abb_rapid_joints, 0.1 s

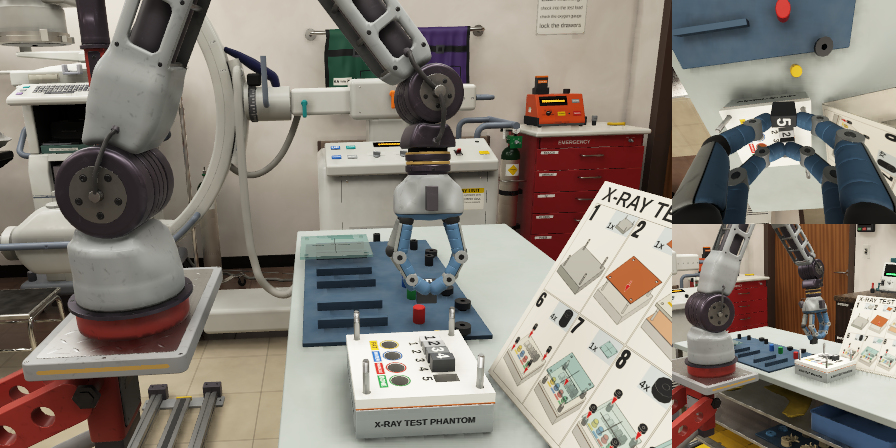R joints 6 19 124 -15 38 12, 702 -87 130, -2 -16 -99, 99 -11 0, 23, tips 18 -19 147, 18 20 147, -18 6 143, -18 -5 143. Torso joints 425. Base. Camera 540 -774 405, 5 96 -26, 100 -6 -3
MoveAbsJ [6.2,18.7,124.1,-15.2,38.1,12.2], vmax, fine, tool0;
g_MoveTo 22.6;
Set_thumb [18.2,-19.1,147.1];
Set_index [18.4,19.5,146.9];
Set_middle [-18.4,6.5,143.3];
Set_ring [-18.4,-5.4,143.4];
Set_torso [425.0];
Set_base [0.0,0.0,0.0];

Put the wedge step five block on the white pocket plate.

MoveAbsJ [15.5,19.7,122.4,-14.5,36.8,-0.2], vmax, fine, tool0;
g_MoveTo 7.8;
Set_thumb [18.2,-6.8,142.7];
Set_index [18.4,0.8,140.0];
Set_middle [-18.4,-0.7,140.2];
Set_ring [-18.4,2.3,140.0];
Set_base [0.0,-0.2,0.0];
